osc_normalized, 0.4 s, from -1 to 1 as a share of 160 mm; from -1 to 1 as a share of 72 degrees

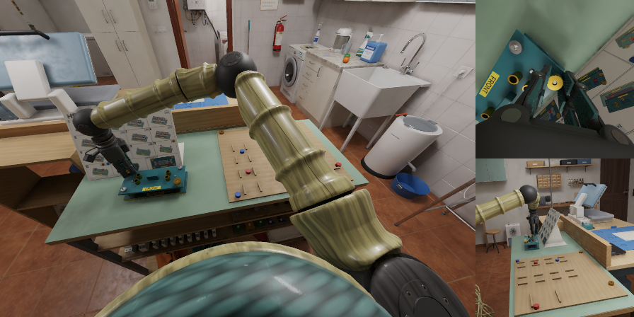R 691 268 84, -1 0 -100, 96 26 -1, 24. Base. Head -19 46. Camera 127 -27 597, 66 -23 -71, -33 -94 0

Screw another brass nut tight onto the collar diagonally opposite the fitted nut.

[0.000, 0.000, 0.000, 0.001, -0.001, -0.006, 0.65, 0.000, 0.000, 0.000, 0.000, 0.000]
